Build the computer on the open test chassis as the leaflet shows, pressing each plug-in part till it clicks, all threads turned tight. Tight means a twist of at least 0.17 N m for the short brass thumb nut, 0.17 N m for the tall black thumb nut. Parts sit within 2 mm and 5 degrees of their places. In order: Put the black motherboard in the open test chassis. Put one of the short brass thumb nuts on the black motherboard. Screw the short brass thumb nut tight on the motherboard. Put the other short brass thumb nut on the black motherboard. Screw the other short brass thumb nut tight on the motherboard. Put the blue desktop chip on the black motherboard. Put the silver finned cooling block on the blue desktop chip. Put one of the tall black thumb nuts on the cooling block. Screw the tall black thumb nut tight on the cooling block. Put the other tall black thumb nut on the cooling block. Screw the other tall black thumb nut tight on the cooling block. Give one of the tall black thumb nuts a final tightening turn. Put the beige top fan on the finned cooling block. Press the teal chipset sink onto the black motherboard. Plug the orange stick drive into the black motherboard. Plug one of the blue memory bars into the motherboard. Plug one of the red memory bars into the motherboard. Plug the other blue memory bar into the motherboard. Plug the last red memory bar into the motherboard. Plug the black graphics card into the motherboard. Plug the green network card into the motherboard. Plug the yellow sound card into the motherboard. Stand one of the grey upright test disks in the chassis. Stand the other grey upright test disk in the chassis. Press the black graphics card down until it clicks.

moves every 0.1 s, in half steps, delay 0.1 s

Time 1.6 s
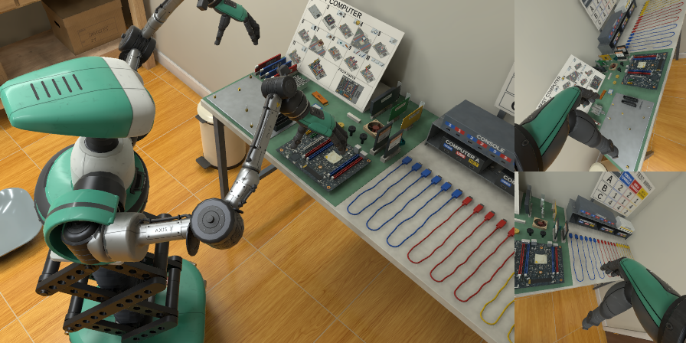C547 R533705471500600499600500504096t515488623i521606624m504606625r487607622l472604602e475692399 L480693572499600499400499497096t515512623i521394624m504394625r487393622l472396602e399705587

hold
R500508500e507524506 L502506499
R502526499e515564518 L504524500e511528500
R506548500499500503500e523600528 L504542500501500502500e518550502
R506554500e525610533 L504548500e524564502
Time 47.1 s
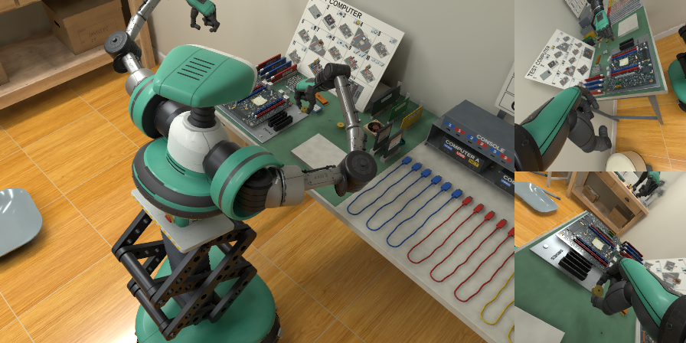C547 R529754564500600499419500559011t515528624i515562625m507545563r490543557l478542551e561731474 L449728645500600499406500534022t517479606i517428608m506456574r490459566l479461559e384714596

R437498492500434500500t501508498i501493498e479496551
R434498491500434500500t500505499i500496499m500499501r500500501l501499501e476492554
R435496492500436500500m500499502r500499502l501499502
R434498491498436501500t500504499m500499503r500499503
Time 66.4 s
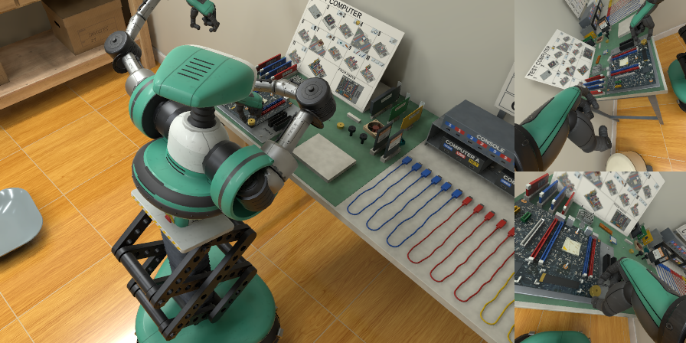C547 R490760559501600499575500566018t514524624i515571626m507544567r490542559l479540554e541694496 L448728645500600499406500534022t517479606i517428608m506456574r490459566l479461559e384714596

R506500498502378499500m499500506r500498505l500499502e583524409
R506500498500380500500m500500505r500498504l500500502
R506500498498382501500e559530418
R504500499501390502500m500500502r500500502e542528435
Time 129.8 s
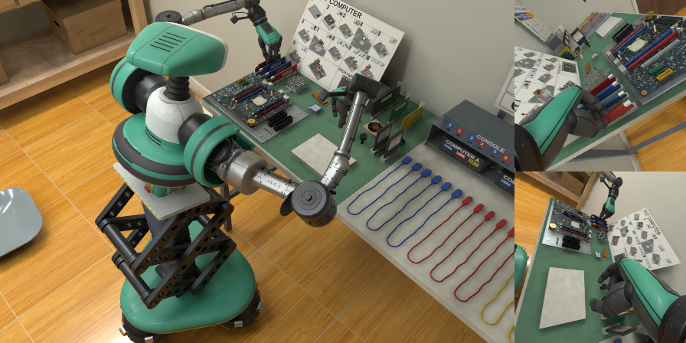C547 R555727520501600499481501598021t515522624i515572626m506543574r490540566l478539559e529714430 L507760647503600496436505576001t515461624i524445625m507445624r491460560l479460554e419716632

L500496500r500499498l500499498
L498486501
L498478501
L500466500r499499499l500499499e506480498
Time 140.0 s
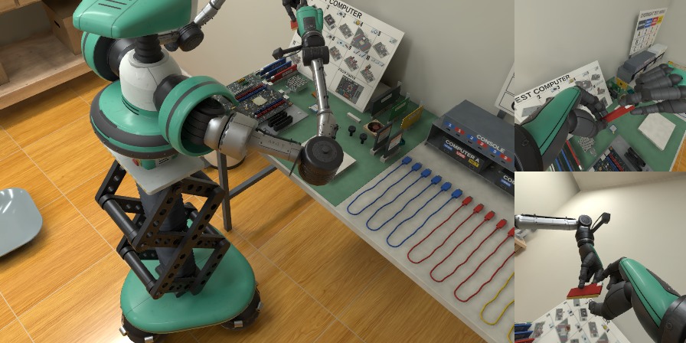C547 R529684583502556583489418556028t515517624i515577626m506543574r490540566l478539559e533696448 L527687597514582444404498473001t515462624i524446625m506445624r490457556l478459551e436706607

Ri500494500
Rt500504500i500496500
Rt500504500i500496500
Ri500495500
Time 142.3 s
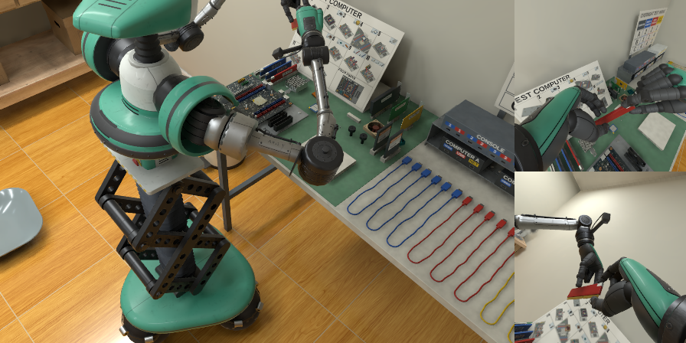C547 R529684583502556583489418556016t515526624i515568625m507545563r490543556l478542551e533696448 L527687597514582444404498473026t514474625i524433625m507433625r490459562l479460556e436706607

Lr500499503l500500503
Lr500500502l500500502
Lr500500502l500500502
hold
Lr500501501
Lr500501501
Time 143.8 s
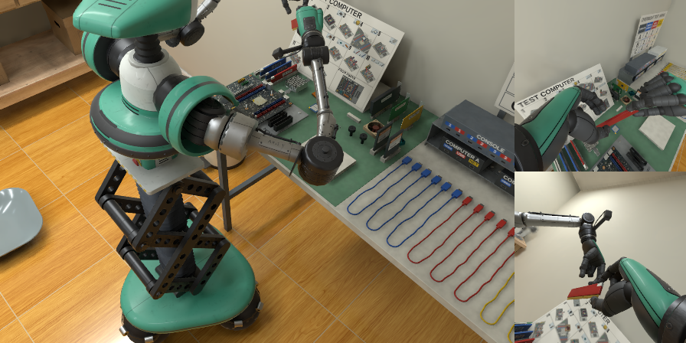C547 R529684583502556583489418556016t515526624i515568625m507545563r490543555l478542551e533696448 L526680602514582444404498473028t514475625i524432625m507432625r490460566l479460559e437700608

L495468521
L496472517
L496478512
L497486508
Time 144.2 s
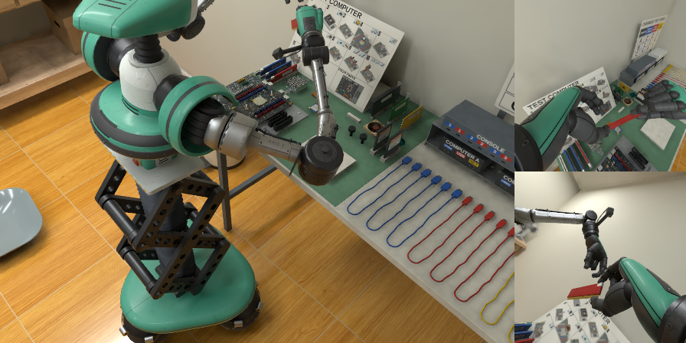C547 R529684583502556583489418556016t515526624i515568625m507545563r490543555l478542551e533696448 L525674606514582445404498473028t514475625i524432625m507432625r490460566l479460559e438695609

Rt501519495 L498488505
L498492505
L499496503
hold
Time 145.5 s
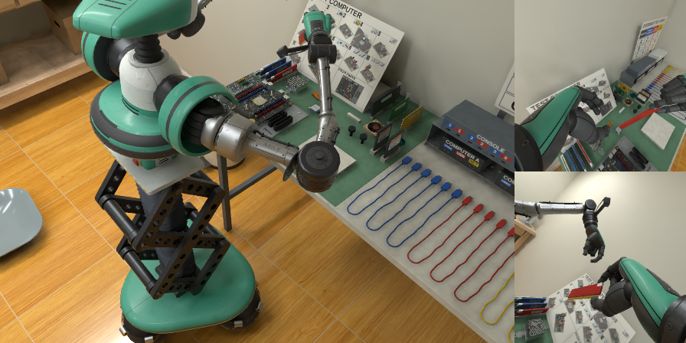C547 R535684566504573568495432573016t514526624i515568625m507545563r490543556l478542551e528688435 L525673607514582445404498473028t514475625i524432625m507432625r490460566l479460559e438694609

R523496431472506504500 L476510494515494505500
R524496433472506506500 L464514490520492507500
R524496433474508505500 L453520488525490510500
R522496434474508504500 L448520486528488513500e460508524
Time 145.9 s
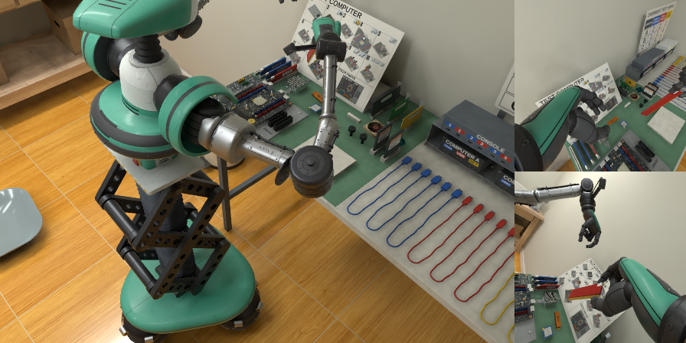C547 R541684549504586551502449586016t514526624i515568625m507545563r490543556l478542551e524684427 L517677605512591460406497466028t514475625i524432625m507432625r490460566l479460559e434697612

R521498432472506504500 L445522484533488513500e447494535
R523498431472506504500 L442524483533488513500e441482537
R526500433472506506500 L442526481533488513500e441474535
R525496435472508506500 L444522483531488514500e444464532
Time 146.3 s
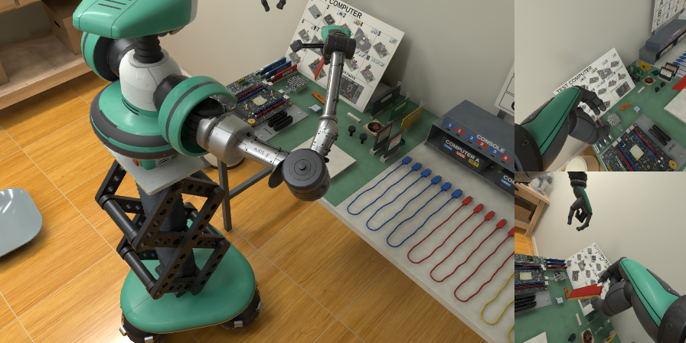C547 R545684536503593535507464593016t514526624i515568625m507545563r490543556l478542551e521681423 L506682603507598480409498458028t514475625i524432625m507432625r490460566l479460559e422695619

R524500433472508504500 L451522484526490514500e452464525
R524500433472506504500 L461518487521492511500e464468518
R526498433472506504500 L473512491515494507500e475474512
R524500433472506504500 L483510496510496505500e483484506
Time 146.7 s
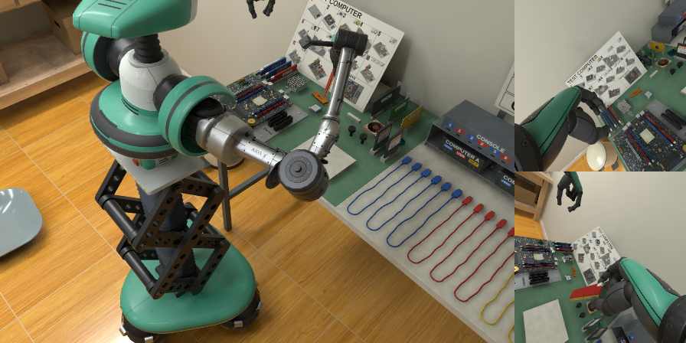C547 R550684522501599517512483598016t514526624i515568625m507545563r490543556l478542551e520680422 L497687601500600497412499452028t514475625i524432625m507432625r490460566l479460559e414688623

R524498438474506504500 L493502498e493490503
R522500445476506505500
R515502460482506504500
R510498475488504502500
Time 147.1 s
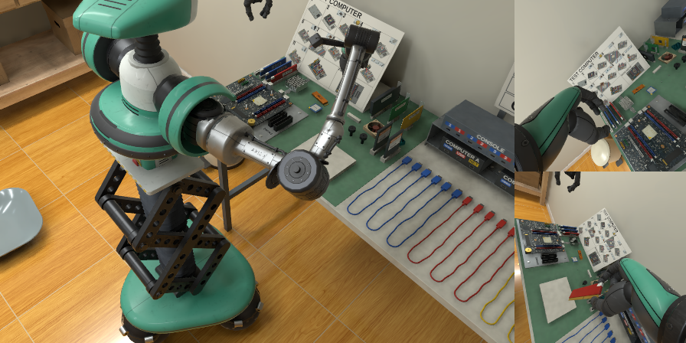C547 R555684509498600500517500598016t514526624i515568625m507545563r490543556l478542551e520679422 L496688601499600499413499451028t514475625i524432625m507432625r490460566l479460559e413687623

hold
R501500497
hold
hold
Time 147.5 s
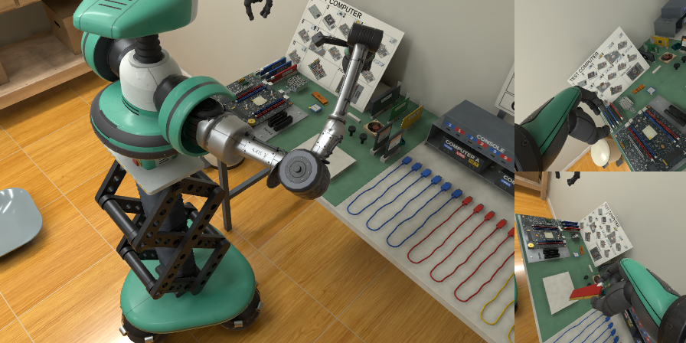C547 R555684508498600498518502598016t514526624i515568625m507545563r490543556l478542551e520679422 L496687601499600499413499451028t514475625i524432625m507432625r490460566l479460559e413687623

R500504500 L500504500
R501516502e503518503 L500518500e512530498
R503534501498500501500e507538506 L501536502e521556499
R503552503e508554505 L503554501499500503500e526574501
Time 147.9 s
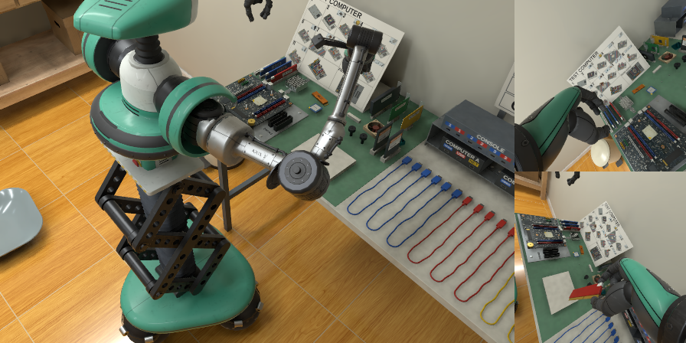C547 R555690508498600497518503598016t514526624i515568625m507545563r490543556l478542551e521683422 L496693601499600499413499451028t514475625i524432625m507432625r490460566l479460559e415693623

R503558503e504556500 L503558503e522576502
R501554502e502552499 L503554501e520572503
R499546498e502546499 L498546501e518564504
R497540499e502544499 L497544499e518560504
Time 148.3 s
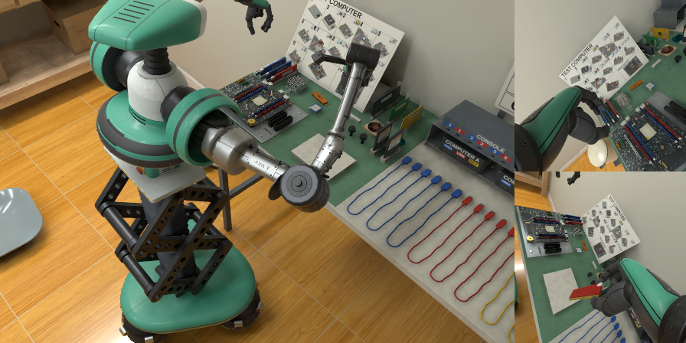C547 R556700509498600497518503598016t514526624i515568625m507545563r490543556l478542551e521693422 L497703601499600499413498451028t514475625i524432625m507432625r490460566l479460559e419708624

R497540499e502542499 L499542498e520558503
R498540501e501538497 L500538500e521554505
R499536498e499538498 L497534499e520550507
R497526497e507544506 L497526499e521540509
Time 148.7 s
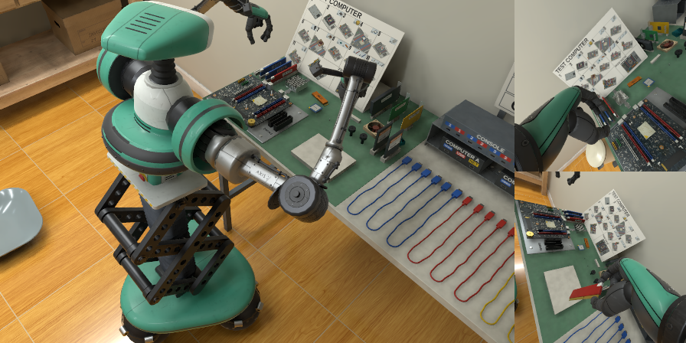C547 R556708509498600498518503598016t514526624i515568625m507545563r490543556l478542551e521702422 L497711601499600499413498451028t514475625i524432625m507432625r490460566l479460559e423719625

R497508497e506530504 L497508497
Re503512503
R497494499501500497500
L497502499500500500500
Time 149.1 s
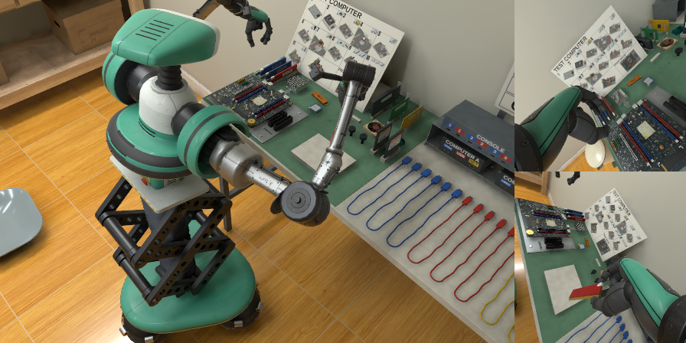C547 R555709508499600498518502598016t514526624i515568625m507545563r490543556l478542551e522705422 L496712601499600499413499451028t514475625i524432625m507432625r490460566l479460559e425721626

hold
hold
B501496500
B502487500
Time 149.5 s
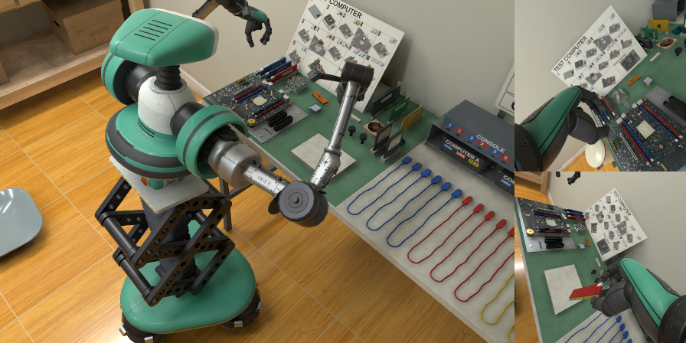C547 R555709508499600498518502598016t514526624i515568625m507545563r490543556l478542551e522704422 L496712601499600499413499451028t514475625i524432625m507432625r490460566l479460559e425721625

B503475500
B504463500
L507500491 B505454500
R506502493 B506447500
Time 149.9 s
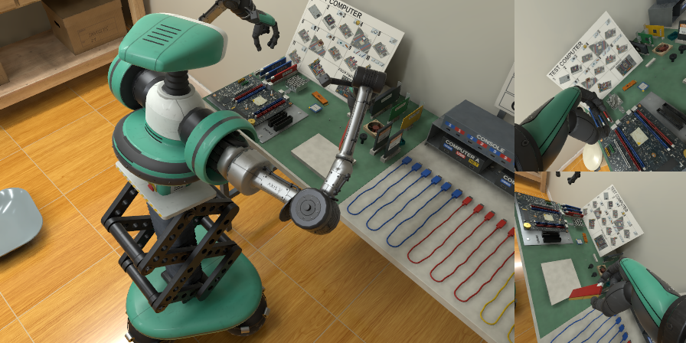C547 R565709499499600498518502598016t514526624i515568625m507545563r490543556l478542551e532705412 L507712591499600499413499451028t514475625i524432625m507432625r490460566l479460559e435722616

B507442500
B507438500
B507437500
B507439499
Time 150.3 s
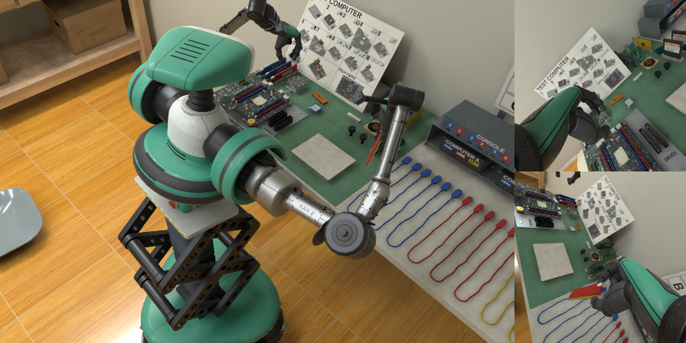C547 R584709481499600498518502598016t514526624i515568625m507545563r490543556l478542551e550704395 L525712574499600499413499451028t514475625i524432625m507432625r490460566l479460559e453722599

B507444499
B506450500
B504459500
B503469500
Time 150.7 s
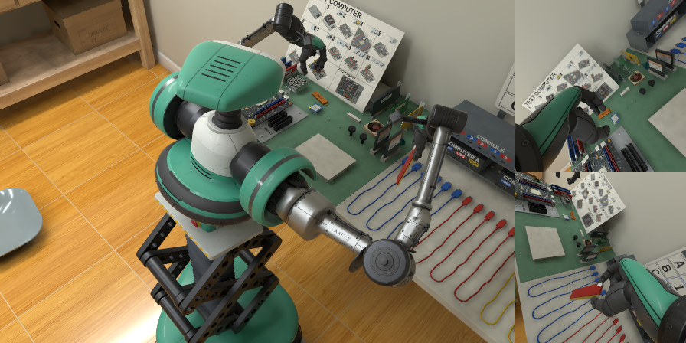C547 R600710466499600498518502598016t514526624i515568625m507545563r490543556l478542551e565704380 L541712559499600499413499451028t514475625i524432625m507432625r490460566l479460559e468721584

B502480500
hold
hold
hold
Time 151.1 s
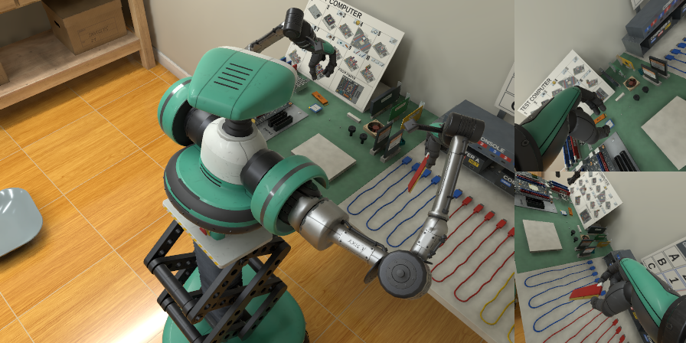C547 R603710463499600498518502598016t514526624i515568625m507545563r490543556l478542551e569704377 L544712556499600499413499452028t514475625i524432625m507432625r490460566l479460559e472721581

hold
hold
hold
hold
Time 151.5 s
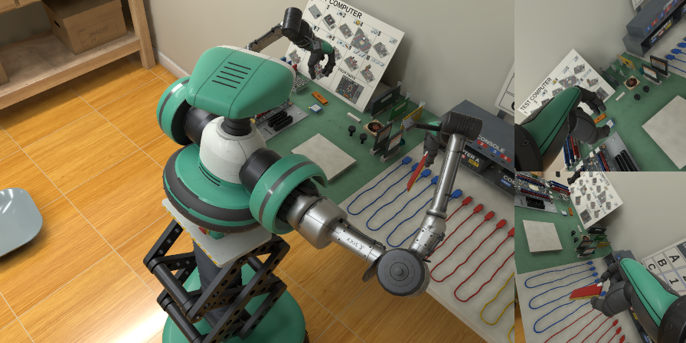C547 R603709463499600498518502598016t514526624i515568625m507545563r490543556l478542551e569704377 L544712556499600499413499452028t514475625i524432625m507432625r490460566l479460559e472722581

hold
R498496501 L498498501
R497486499e500492500 L497486499e497488497
R499470496e500480500 L499468496e495472493
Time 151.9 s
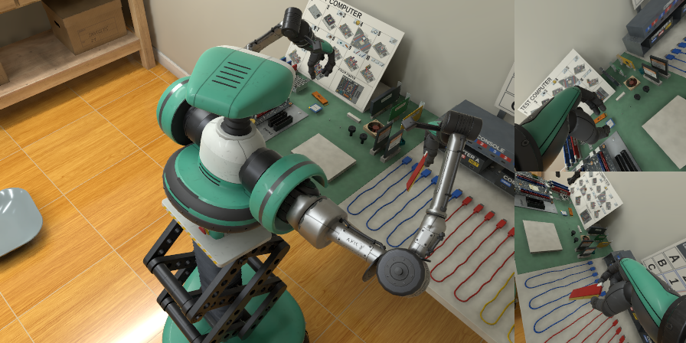C547 R603708463499600498518502598016t514526624i515568625m507545563r490543556l478542551e569704377 L544712556499600499413499451028t514475625i524432625m507432625r490460566l479460559e472721581

R497452497502500499500e505474507 L497452497501500497500e495458487
R497444497e516484520 L497444497e499456485
R497448499e517488523 L498446501e501456485
R501456502e511480517 L501458502e497460486
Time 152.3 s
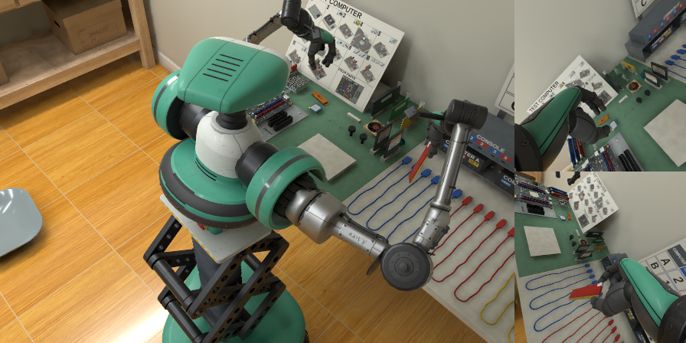C547 R602697463499600499518501598016t514526624i515568625m507545563r490543556l478542551e572700380 L543700555500600500413500452028t514475625i524432625m507432625r490460566l479460559e472712578

R503460501e505474513 L501462502e495462487
R500460500e504472511 L500462500e495462487
R500462500e502472510 L500462500e495462487
R501464502e502470510 L500464500501500502500e495464487
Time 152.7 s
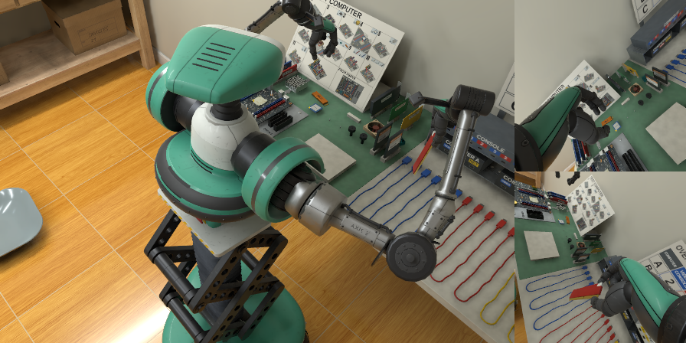C547 R602688463499600499518501598016t514526624i515568625m507545563r490543556l478542551e572695383 L544691556500600500413500451028t514475625i524432625m507432625r490460566l479460559e471704575

R503470501498500501500e498468505 L501470502e495470487
R503484501e498480505 L503486501e496486489
R501498502e500496504 L503498501498500501500e500500494
hold
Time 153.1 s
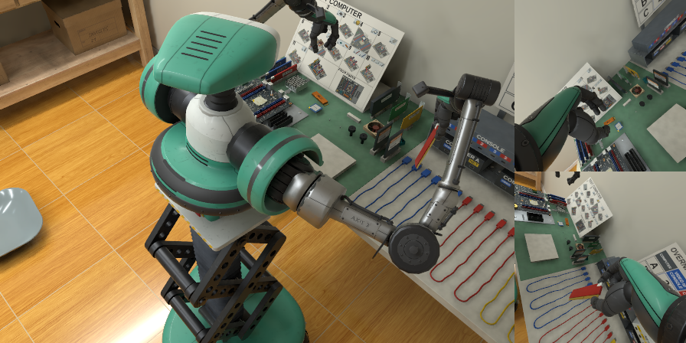C547 R603686463499600498517502598016t514526624i515568625m507545563r490543556l478542551e572691384 L544689556499600499412499452028t514475625i524432625m507432625r490460566l479460559e470700573

L501500502
hold
hold
B501496501
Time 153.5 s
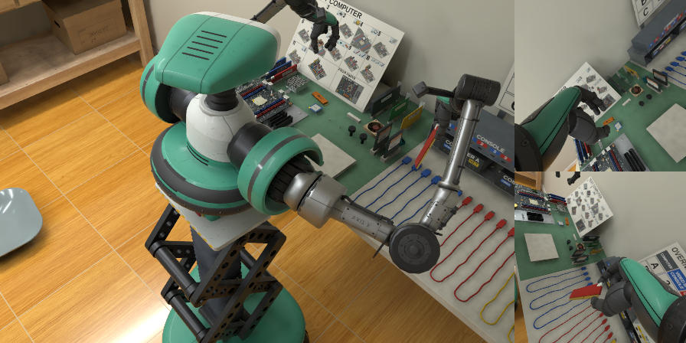C547 R603686463499600498518502598016t514526624i515568625m507545563r490543556l478542551e572691384 L544689556499600499412498452028t514475625i524432625m507432625r490460566l479460559e470700573

B502486503
B504472505
L508498493 B506460508
B508451510
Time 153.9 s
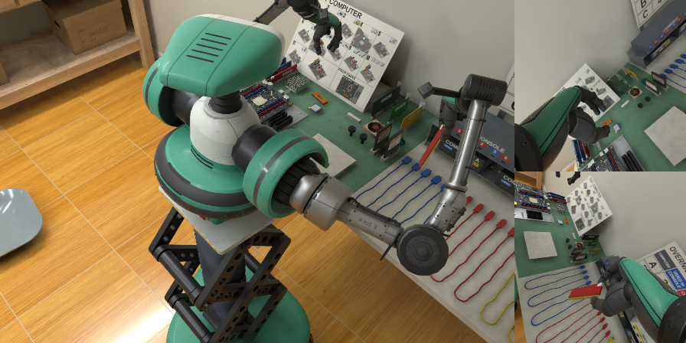C547 R609685459499600497516503599016t514526624i515568625m507545563r490543556l478542551e581691379 L549689551499600499413499450028t514475625i524432625m507432625r490460566l479460559e476700566

B509446511
B510445511
B509449511
B507456509
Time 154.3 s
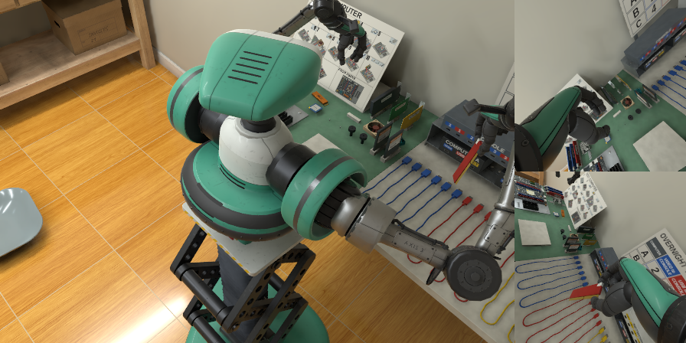C547 R630686447499600498513502599016t514526624i515568625m507545563r490543556l478542551e601691368 L567689537499600499415498447028t514475625i524432625m507432625r490460566l479460559e490700552

B505467507
B503480504
hold
hold
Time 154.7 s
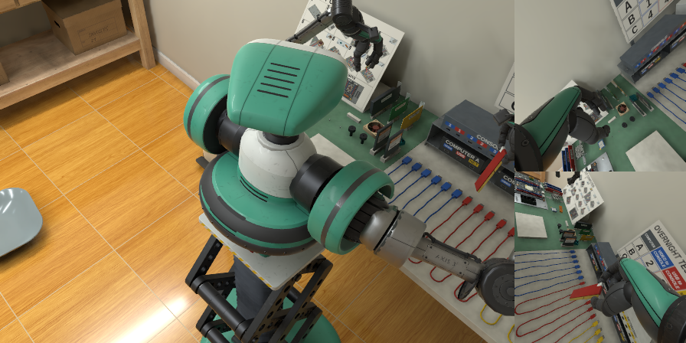C547 R636686444499600498512502599016t514526624i515568625m507545563r490543556l478542551e609691363 L572689533498600499415498447028t514475625i524432625m507432625r490460566l479460559e496700546

hold
hold
hold
L504502499499498498500
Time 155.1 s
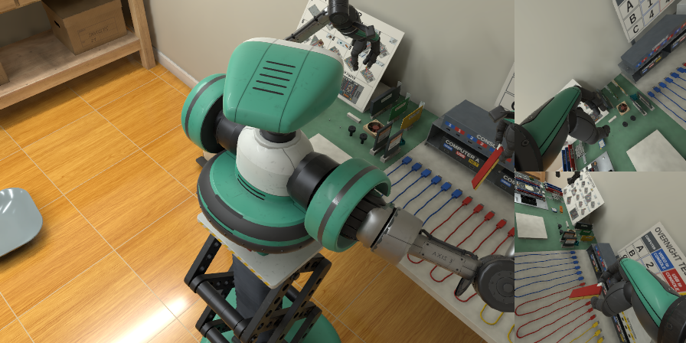C547 R635686444499600498512502599016t514526624i515568625m507545563r490543556l478542551e609691364 L571689534499600499415498447028t514475625i524432625m507432625r490460566l479460559e496700546

L501506502500494494500e483498506
L497510510498488490500e468496512
L498516511499482485500e462498512
L500522513497478482500e462514508
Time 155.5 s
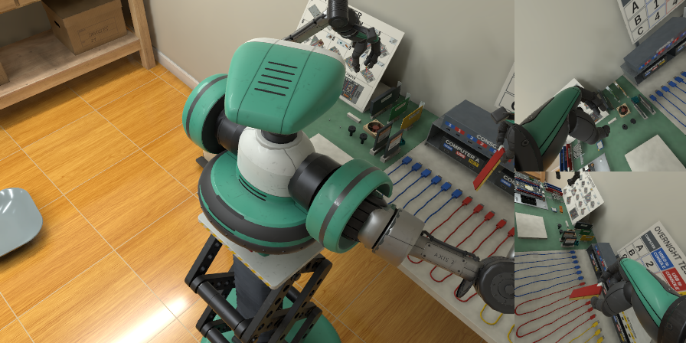C547 R634686445499600498512502599016t514526624i515568625m507545563r490543556l478542551e609691363 L571692535507600498421505439028t514475625i524432625m507432625r490460566l479460559e491700548

L502526512496476478500
L503526514495474476500
L503528514498474477500
L501528515498474477500
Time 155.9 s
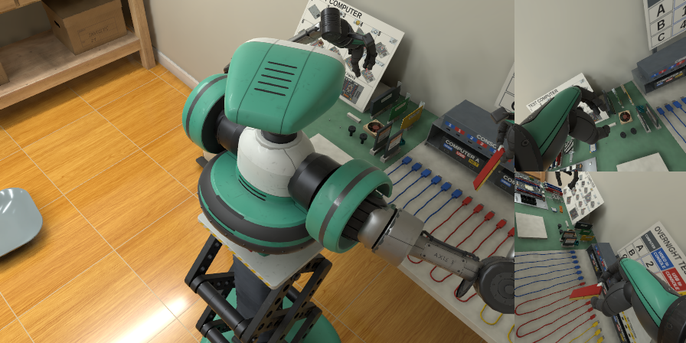C547 R635686444499600498512502599016t514526624i515568625m507545563r490543556l478542551e609691363 L573697538524597498435515425028t514475625i524432625m507432625r490460566l479460559e484706548

L500528513498474477500
L501528515495474476500
L503528514495474476500
L502528512498474477500
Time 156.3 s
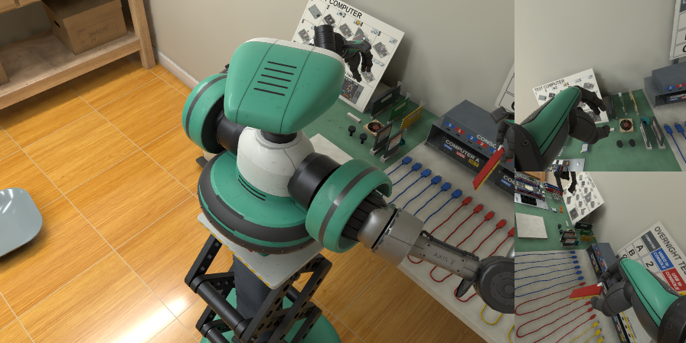C547 R635686444499600498512502599016t514526624i515568625m507545563r490543556l478542551e609691363 L573702541538592500451520415028t514475625i524432625m507432625r490460566l479460559e478713547

L502530512498472477500
L502530512496472478500
L502530512496474478500
L504530511498474477500
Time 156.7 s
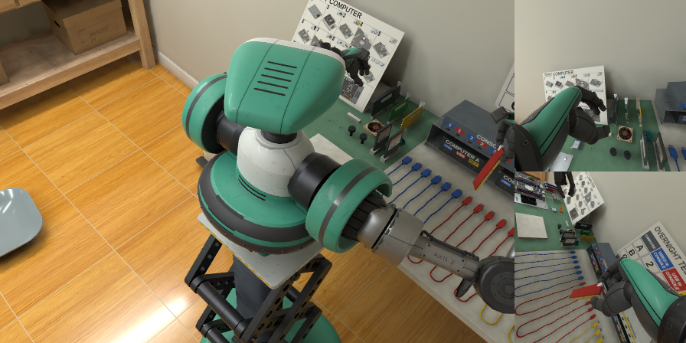C547 R635686444499600498512502599016t514526624i515568625m507545563r490543556l478542551e609691363 L575709544553584508474525407028t514475625i524432625m507432625r490460566l479460559e475719544

L504530511498474477500e489524487
L504530511497474475500e491522486
L502528512497474475500
L504530511496474478500
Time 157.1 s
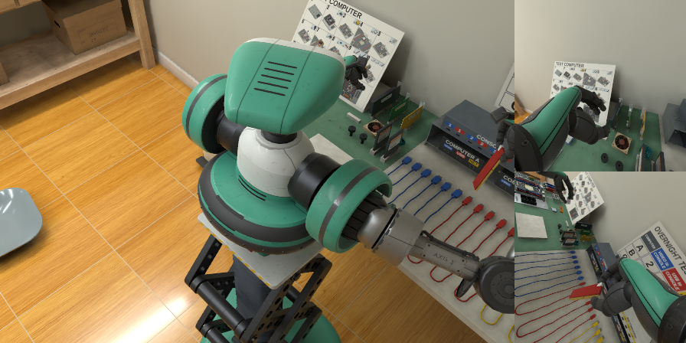C547 R635686444499600498512502599016t514526624i515568625m507545563r490543556l478542551e609691363 L576714546564576516494525403028t514475625i524432625m507432625r490460566l479460559e473724541

L504530511496474478500
L504530511498472477500
L504530511498472477500
L505532509498474477500
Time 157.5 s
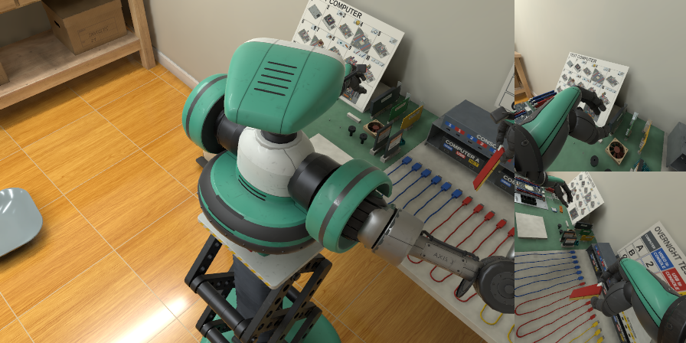C547 R635686444499600498512502599016t514526624i515568625m507545563r490543556l478542551e609691363 L577719549571565527516522404028t514475625i524432625m507432625r490460566l479460559e474730536

L504532511496474478500
L506530511495474476500
L506530511497474475500e516520479
L506530511498474477500
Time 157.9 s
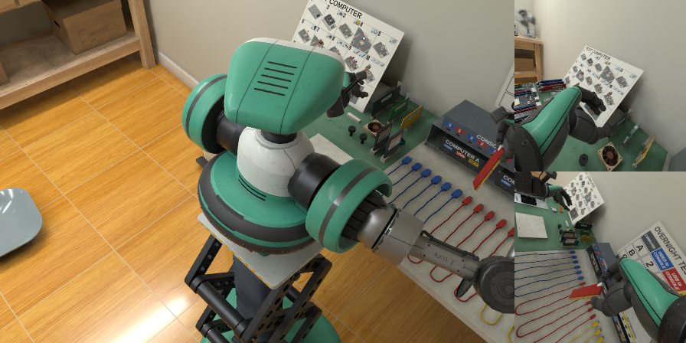C547 R635686444499600498512502599016t514526624i515568625m507545563r490543556l478542551e609691364 L579725552575554538537514408028t514475625i524432625m507432625r490460566l479460559e476735531

L504530511498474477500
L506530511496472478500
L506530511496474478500
L511536511496476478500
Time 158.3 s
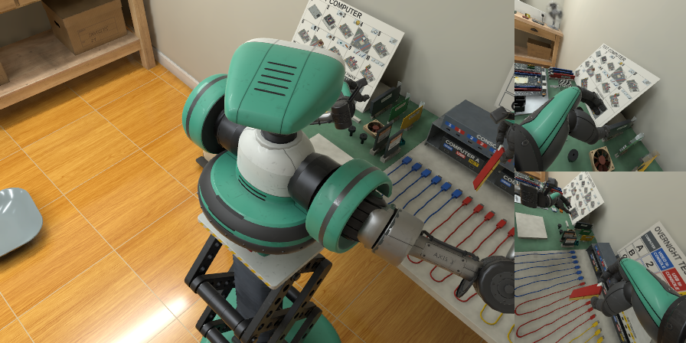C547 R635686444499600498512502599016t514526624i515568625m507545563r490543556l478542551e609691364 L580731555574543551555504417028t514475625i524432625m507432625r490460566l479460559e481740526

L514542514497478480500e525522463
L518546514499484485500e523524459
L521550516499490492500
L522548518
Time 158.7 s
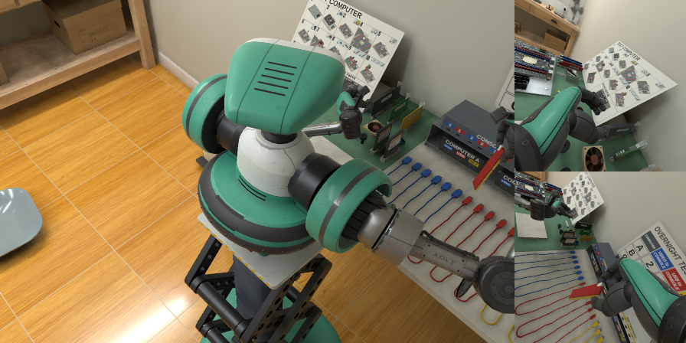C547 R635686444499600498512502599016t514526624i515568625m507545563r490543556l478542551e609691364 L585741559572536560565496424028t514475625i524432625m507432625r490460566l479460559e485744519

L521546516499498498500
L521544516
L520542514
L517532511
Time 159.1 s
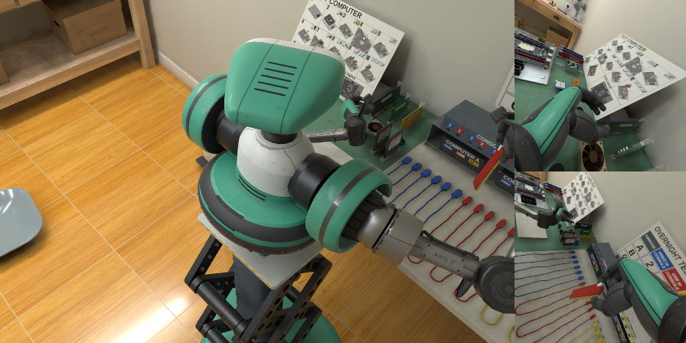C547 R635686444499600498512502599016t514526624i515568625m507545563r490543556l478542551e609691364 L588749562571535560566496425028t514475625i524432625m507432625r490460566l479460559e488744516

L511524507
L505512502
hold
hold
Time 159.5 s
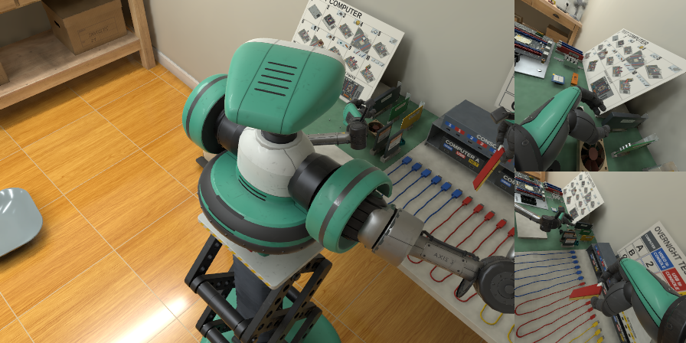C547 R635686444499600498512502599016t514526624i515568625m507545563r490543556l478542551e609691364 L590753563571535560566496425028t514475625i524432625m507432625r490460566l479460559e489744516

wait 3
L501500504
L504502509
L508506516499500498500
L512510519
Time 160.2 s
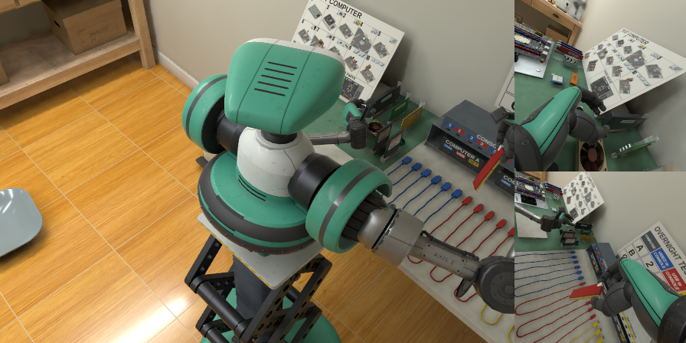C547 R635686444499600498512502599016t514526624i515568625m507545563r490543556l478542551e609691364 L591754565572535560566495425028t514475625i524432625m507432625r490460566l479460559e490744516

L512510521499500498500
L512510519499500498500
L512508515
L513506512e513490506
